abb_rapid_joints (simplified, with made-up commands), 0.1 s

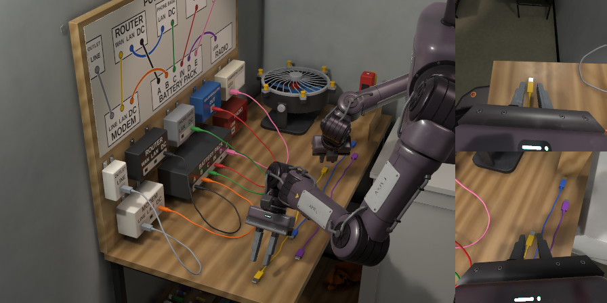R joints -15 50 -20 108 -39 -82 148, 343 -401 55, 15 -55 -82, -96 -27 0, 24. L joints 22 16 -61 84 5 -106 126, 428 122 56, 11 56 -82, 98 -21 -1, 24. Torso joints 860. Base. Camera 150 1329 1085, 25 -83 -50, -96 -28 -1
T_ROB_R: MoveAbsJ [-14.7,50.2,-19.8,107.9,-38.6,-81.8,147.7], v10, fine, tool0;
T_ROB_R: g_MoveTo 23.7;
T_ROB_L: MoveAbsJ [21.7,15.9,-61.3,84.5,4.8,-106.1,126.1], v10, fine, tool0;
T_ROB_L: g_MoveTo 23.7;
Set_torso [860.3];
Set_base [0.0,0.0,0.0];

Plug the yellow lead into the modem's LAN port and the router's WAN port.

T_ROB_R: MoveAbsJ [-14.7,41.4,-13.2,105.2,-39.3,-88.2,146.5], v400, fine, tool0;
T_ROB_L: MoveAbsJ [21.7,15.9,-61.3,84.4,4.8,-106.0,126.1], v10, fine, tool0;
Set_base [0.2,0.0,0.0];
